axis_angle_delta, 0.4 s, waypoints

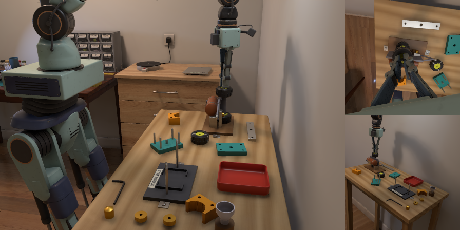R 558 166 158, 0 1 -100, 42 -91 -1, 9. Base. Camera 664 -919 430, -25 91 -34, 97 26 -1

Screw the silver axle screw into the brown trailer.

position: -0.1 -0.1 0.1; rotation: -0.01 0.01 -1.00 54.0; gripper: 0.7
base: 0.0 0.0 0.0
